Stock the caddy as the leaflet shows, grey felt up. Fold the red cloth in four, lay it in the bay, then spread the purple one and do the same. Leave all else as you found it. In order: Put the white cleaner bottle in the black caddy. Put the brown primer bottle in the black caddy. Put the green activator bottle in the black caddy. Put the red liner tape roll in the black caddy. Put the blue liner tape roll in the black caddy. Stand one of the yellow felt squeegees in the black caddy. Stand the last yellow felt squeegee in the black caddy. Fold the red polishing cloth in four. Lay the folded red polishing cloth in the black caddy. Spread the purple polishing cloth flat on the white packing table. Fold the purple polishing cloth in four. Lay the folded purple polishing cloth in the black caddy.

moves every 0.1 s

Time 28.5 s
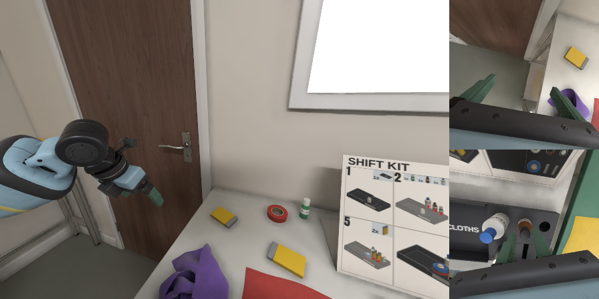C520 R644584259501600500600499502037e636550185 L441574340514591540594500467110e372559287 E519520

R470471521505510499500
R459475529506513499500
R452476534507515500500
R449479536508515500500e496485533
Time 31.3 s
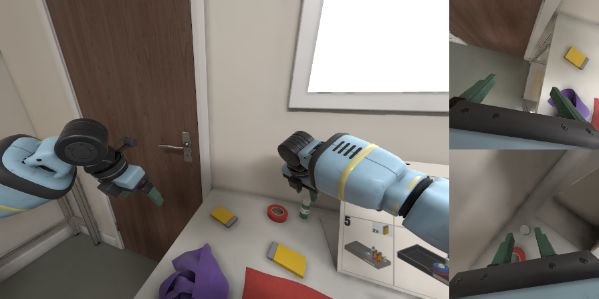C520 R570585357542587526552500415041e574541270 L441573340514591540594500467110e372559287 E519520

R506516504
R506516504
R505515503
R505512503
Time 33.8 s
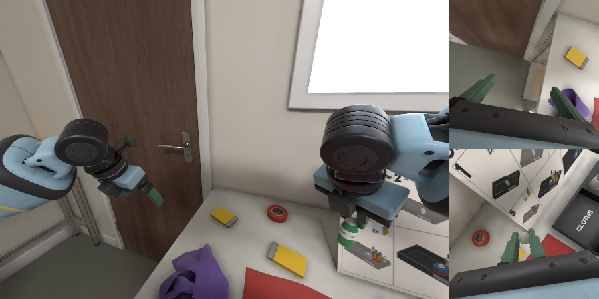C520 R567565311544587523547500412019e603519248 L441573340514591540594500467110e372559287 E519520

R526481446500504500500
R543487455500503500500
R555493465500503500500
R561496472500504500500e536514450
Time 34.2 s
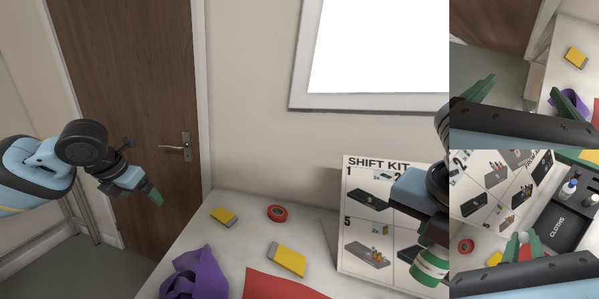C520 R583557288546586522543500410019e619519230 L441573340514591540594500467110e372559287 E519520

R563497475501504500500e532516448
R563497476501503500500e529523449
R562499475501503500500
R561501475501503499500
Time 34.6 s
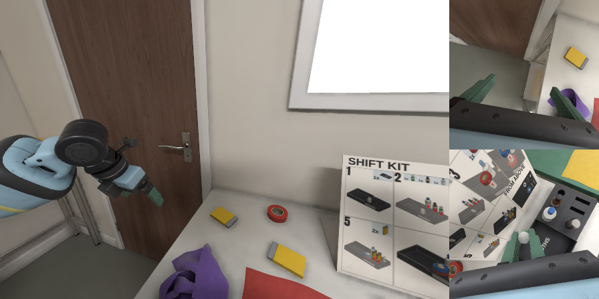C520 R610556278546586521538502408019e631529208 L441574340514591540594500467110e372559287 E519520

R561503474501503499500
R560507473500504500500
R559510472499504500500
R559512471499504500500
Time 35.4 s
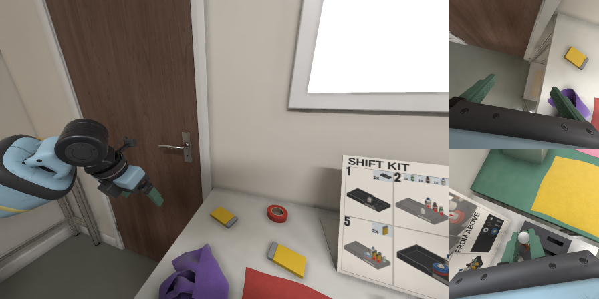C520 R656567255547587515529501404019e635548176 L441574340514591540594500467110e372559287 E519520

R509533496
R503531499
R500523500
hold
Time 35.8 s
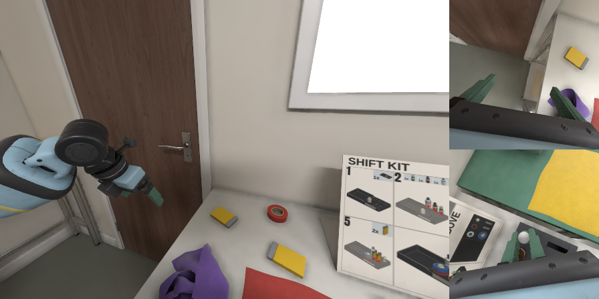C520 R659580254548587514528500404019e634551172 L441574340514591540595500467110e372559287 E519520

R499502500
hold
hold
R501503500
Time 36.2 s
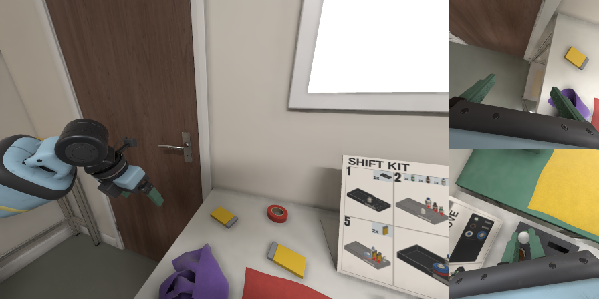C520 R658580254548587514528500404019e634551172 L441574340514591540595500467110e372559287 E519520

R501507500501500500500
R500510500
R500512500
R500515500
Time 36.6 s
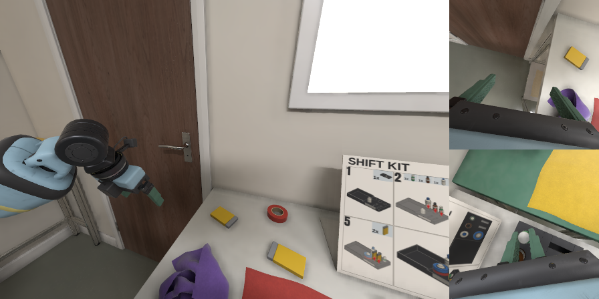C520 R659585254548587515528501404019e634552170 L441574340514591540594500467110e372559287 E519520

R500516500
R500515500
R500513500
R500508500
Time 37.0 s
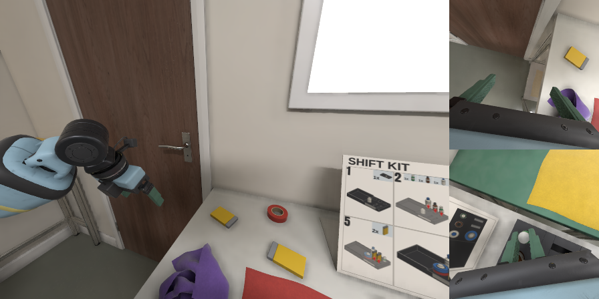C520 R659591254548587515528501404019e634553169 L441574340514591540594500467110e372559287 E519520

R500504500500500500514
hold
hold
hold
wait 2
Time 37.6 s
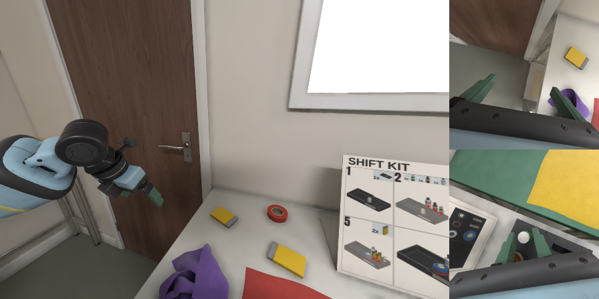C520 R659592254548587515528501404033e634553169 L441574340514591540595500467110e372559287 E519520

R496486499
R489474500500499500540
R472474507499496501540
R456481515498492502540
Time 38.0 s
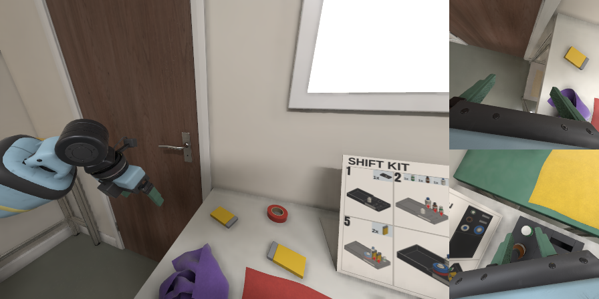C520 R653584255547587516531501405050e634552171 L441574340514591540595500467110e372559287 E519520

R445486521498490503540
R439489524498489504527e504484531 Le500499500
R438491526498488504500e502480539
R439492530498489503500e500478546
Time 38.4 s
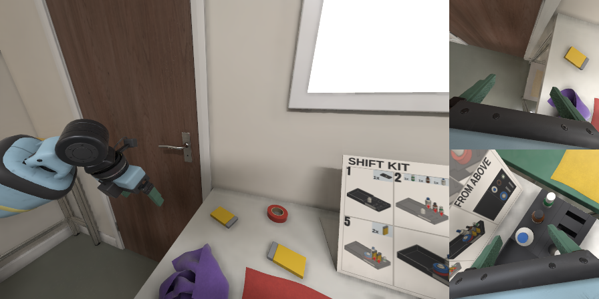C520 R628578265540589521546501411092e636546185 L441574340514591540595500467110e372559287 E519520

R441496536498490503500
R445498541498491503500
R449500545499492503500
R451501547499492502500e482485560
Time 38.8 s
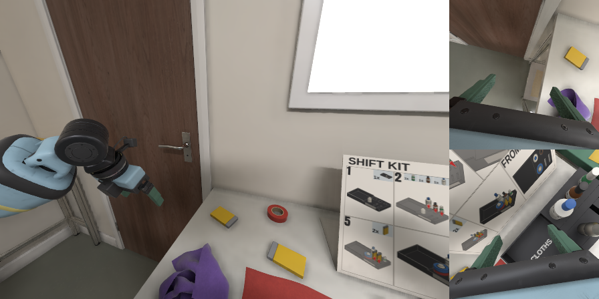C520 R607577280534591523556500417092e633538209 L441573340514591540595500467110e372559287 E519520

R452501549499493502500e476486560
R453501550499493502500e471488558
R453502549499493502500e468492554
R453502549499492502500e465496551
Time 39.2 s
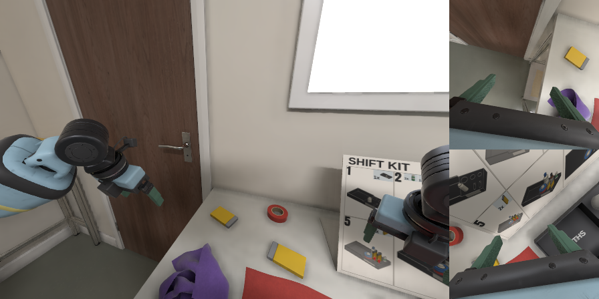C520 R583578303528593524565500424092e621532234 L441573340514591540595500467110e372559287 E519520

R455503550499492502500e462500548
R457506553498492503500e459501544
R461509555498491503500
R466513555498489502500
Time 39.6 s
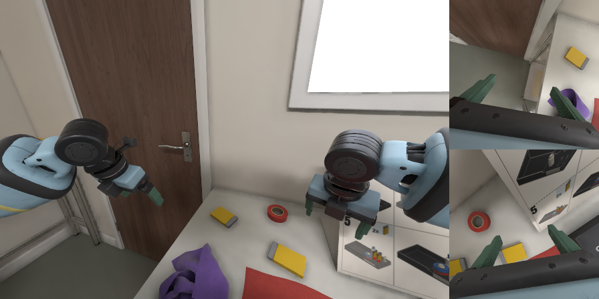C520 R565580326522595524574500433092e603533254 L441573340514591540595500467110e372559287 E519520

R471516555498489502500
R475517553498489502500
R480515546499490502500
R484513537499492501500
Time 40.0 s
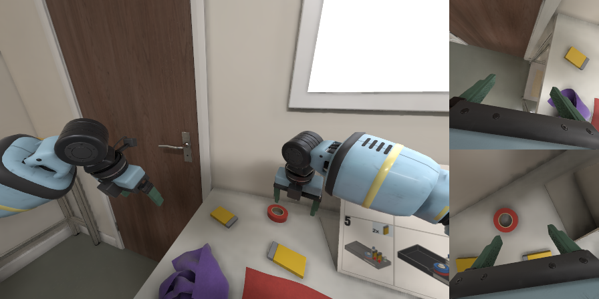C520 R554586345516596523583499444092e582539268 L441573340514591540595500467110e372559287 E519520

R487512532499493501500
R490514527500494501500
R495519520
R500519512
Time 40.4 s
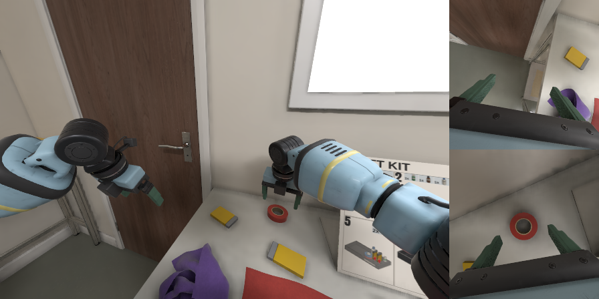C520 R548594358512597522588500452092e565545273 L441573340514591540595500467110e372559287 E519520

R503510505
hold
R501500500500500500500
hold
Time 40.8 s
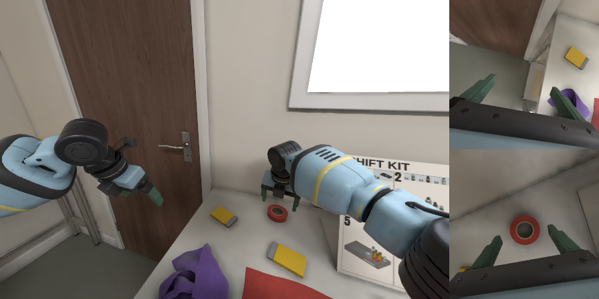C520 R548596360512597523588500452092e563547273 L441573340514591540594500467110e372559287 E519520

hold
R501508501
R502516502
R501520503
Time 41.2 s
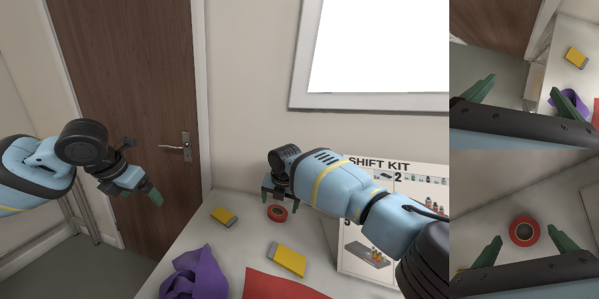C520 R548600360512597523588500452092e563549273 L441573340514591540595500467110e372559287 E519520

R501518502
R501517502
R501515502
R500510501
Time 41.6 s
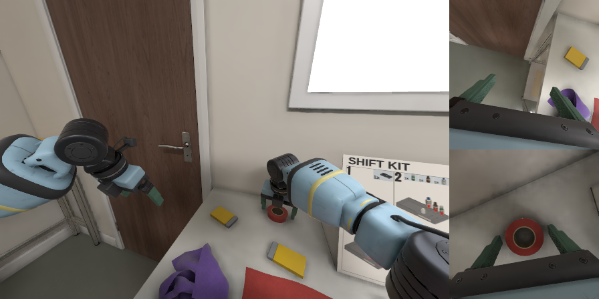C520 R549607361512597523588500452092e561553274 L441573340514591540595500467110e372559287 E519520

hold
hold
R500499500500500500460
R500500500500500500460
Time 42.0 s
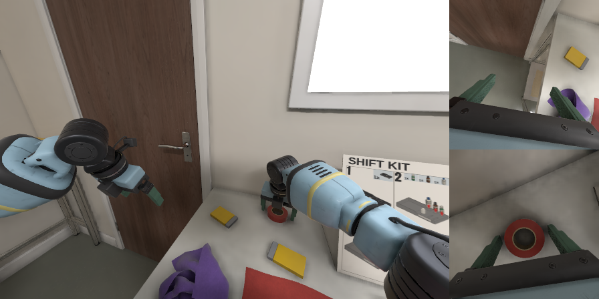C520 R549608361512597523588500452086e561553274 L441573340514591540595500467110e372559287 E519520

R500500500500500500460
R500500500500500500460
R501500500500500500490
R500500500500500500490
R500500500500500500490
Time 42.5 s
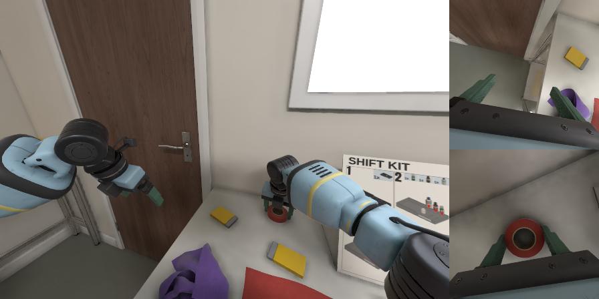C520 R549608361512597523588500452069e562553274 L441573340514591540595500467110e372559287 E519520

hold
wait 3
R501487499e503489499
R501474496
R504472488
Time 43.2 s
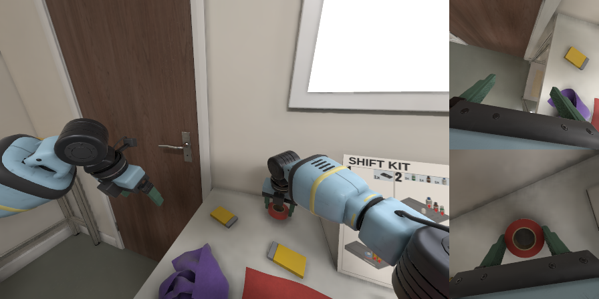C520 R549602360513596523588500452069e563549273 L441573340514591540595500467110e372559287 E519520

R506480479
R509484474
R510483466
R512482459499500500500
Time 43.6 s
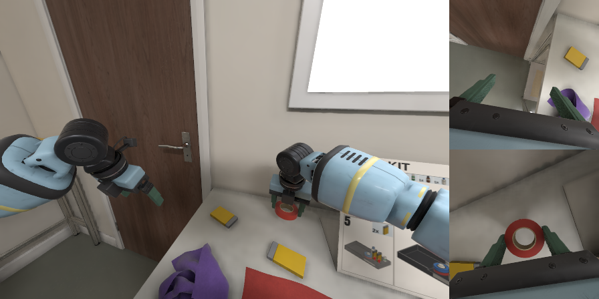C520 R552595349512596523588500452069e582543268 L441573340514591540594500467110e372559287 E519520

R515480453e548483475 Le500500500
R518480447e548483470
R520480443e546485467
R523482442
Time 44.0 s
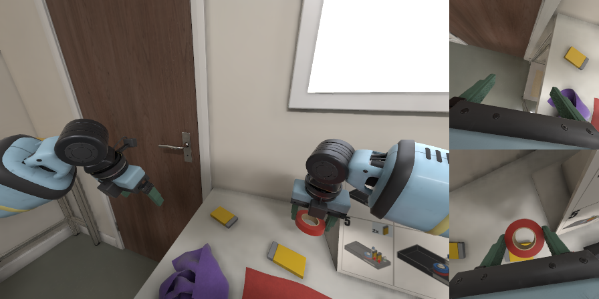C520 R559586328512596523588500452069e602537256 L441573340514591540594500467110e372559287 E519520

R526485443
R530489444
R532491444
R533493444e533499451
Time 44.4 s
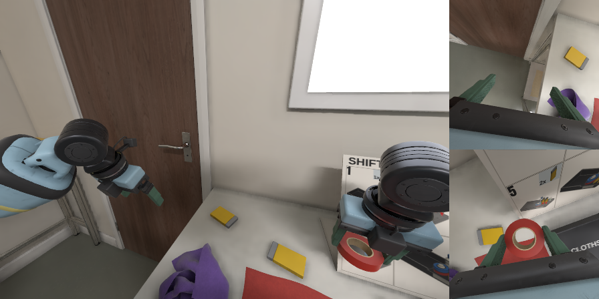C520 R571581304512597523588501452069e620536238 L441573340514591540594500467110e372559287 E519520

R533494445e531500446
R534495446
R535495446
R537495448
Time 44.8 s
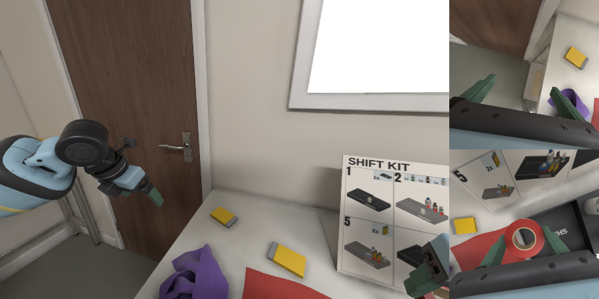C520 R586578280512597523588501452069e632538213 L441574340514591540594500467110e372559287 E519520

R540496449
R543498452
R545500455
R548501457
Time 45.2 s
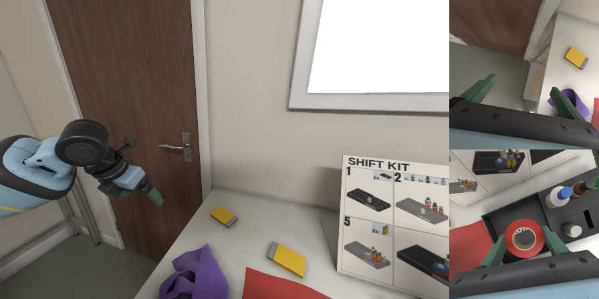C520 R604577260512597523588501452069e636546184 L441574340514591540594500467110e372559287 E519520

R548501460500500499500
R545502464
R536506471e489516461
R522514483e491513475
